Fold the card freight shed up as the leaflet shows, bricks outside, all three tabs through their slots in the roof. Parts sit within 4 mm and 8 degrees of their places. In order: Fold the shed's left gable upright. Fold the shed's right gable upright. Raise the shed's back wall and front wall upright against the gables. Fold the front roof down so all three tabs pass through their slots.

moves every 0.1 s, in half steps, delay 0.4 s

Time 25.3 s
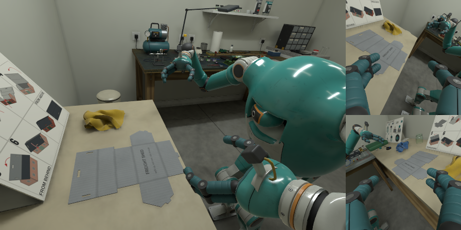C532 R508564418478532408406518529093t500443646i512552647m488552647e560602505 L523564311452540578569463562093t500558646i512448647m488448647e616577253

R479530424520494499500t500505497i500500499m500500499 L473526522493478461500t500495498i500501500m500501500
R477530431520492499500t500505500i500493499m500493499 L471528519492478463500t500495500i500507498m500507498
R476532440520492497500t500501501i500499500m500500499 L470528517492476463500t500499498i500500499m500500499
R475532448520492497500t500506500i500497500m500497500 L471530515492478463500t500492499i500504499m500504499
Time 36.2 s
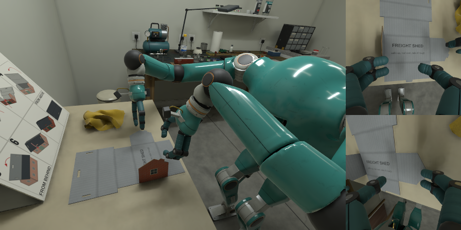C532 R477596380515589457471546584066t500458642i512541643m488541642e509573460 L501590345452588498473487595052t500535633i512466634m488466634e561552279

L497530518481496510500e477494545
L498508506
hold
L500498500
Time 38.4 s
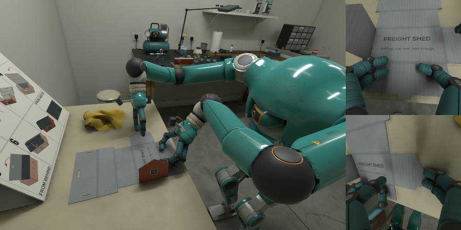C532 R477602379514590458471544585070t500458642i512545643m488544643e510577460 L500609353440574470466511594052t500534632i512466634m488465633e550558298

R505454481i500491500m500493500e490476486 Lt500504501
R509452471i500490500m500492499 Lm500502502
R512452462494500498500i500490500
R514458456489500496500i500490499m500492499
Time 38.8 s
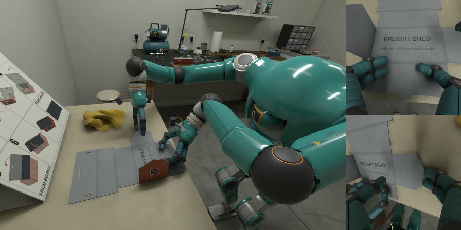C532 R477600378514590458471544585071t500458642i512546643m488545643e510575460 L500609353440574470466511593052t500535633i512466634m488465634e550558298

R514468450485500494500m500493500 Lm500502502
R516480446483500494500i500494499m500495501
R517490444481500493500i500497500
R517500444481500493500i500503501m500502502
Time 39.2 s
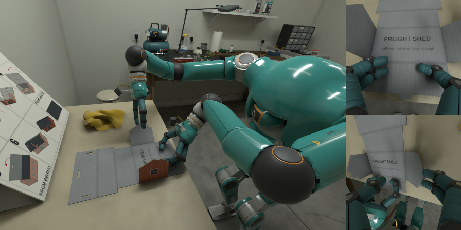C532 R479590375514589457471545585068t500458642i512542643m488543642e508570456 L500609352440574469466511593052t500535633i512466634m488465634e550558298

R516508446481500493500i500506501m500505502
R515516448481500493500m500507502 Lm500501502
R513530454485500494500m500508502
R510540461490500498500m500508501
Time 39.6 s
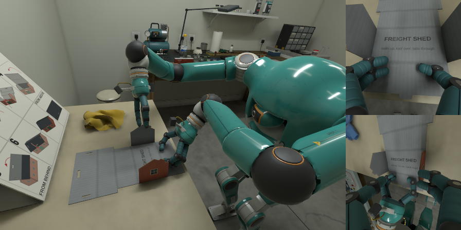C532 R483583364517584448473555579059t500458642i512535642m488533641e507570451 L500609352440574469466511593053t500536633i512466634m488466634e550558298

R507548470m500507501
R506550479m500504500 Lm500500502
R506548485 Lt500502500
R502538490m500502499
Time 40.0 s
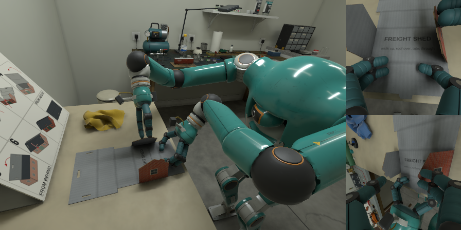C532 R487586353521576438476565572064t500458642i512540643m488537643e508577446 L500609352440574469466511593053t500536633i512466634m488466634e550558298

R500522496m500501499 L500516500
R501510498 L502514501
R508508501i500501500m500503500 L507514503
R516508502 L517514506
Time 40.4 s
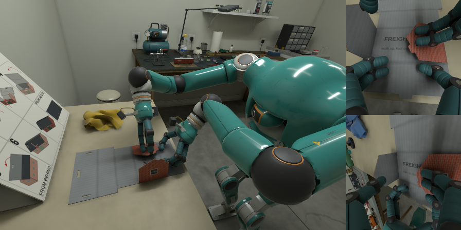C532 R488596348521575437476567571067t500458642i512540643m488543644e510583444 L500609352440574469466511593053t500536633i512466634m488466634e550558298

R522506504i500502500 L524514509m500500502e500502500
R521506506499500497500i500503500m500504501 L527514508t500500501e499496504
R521506508 L525514507t500499500e497490501
R521506508i500504500m500505501 L525514507e497488501
